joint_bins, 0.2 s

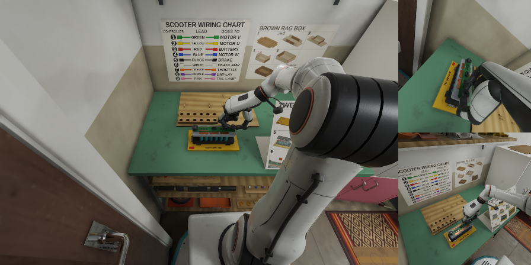R joints 21 10 108 13 88 -138, 515 -31 93, -2 2 -100, 23 97 2, 8, tips 25 45 154, 25 85 156, 9 64 89, -14 61 79, -31 60 72. Torso joints 371. Base. Camera 20 152 635, 66 -3 -75, -5 -100 0

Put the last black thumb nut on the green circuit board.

130 102 158 160 74 193 0 128 128 128 128 128 128 128 128 128 128 128 128 128 128 128 128 128 128 128
